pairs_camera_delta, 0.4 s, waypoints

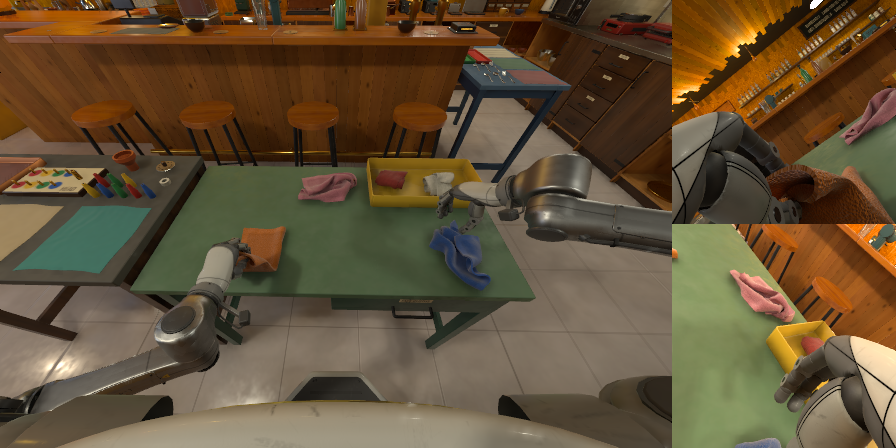R 312 -8 599, 0 64 77, -50 -66 55, 47, tips 13 19 134, 25 82 135, 7 83 135, -11 83 131. L -247 88 604, 0 4 100, 0 100 -4, 3, tips 17 -42 133, 24 -61 135, 6 -62 135, -11 -58 132. Base. Head 0 50. Camera 1415, 0 -64 -77

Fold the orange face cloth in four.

R: position x=+0 y=+0 z=+0 grip=+1 thumb thumb_x=+0 thumb_y=+1 thumb_z=+0 middle middle_x=+0 middle_y=-1 middle_z=+0 | L: position x=+1 y=-24 z=+14 rotation rx=-15.1 ry=+0.1 rz=+0.0 grip=-3 thumb thumb_x=+1 thumb_y=-13 thumb_z=-5 index index_x=-1 index_y=+9 index_z=-3 middle middle_x=+0 middle_y=+3 middle_z=-1 ring ring_x=+0 ring_y=+1 ring_z=+0 | base forward=+0 left=+0 turn_left=+0.0
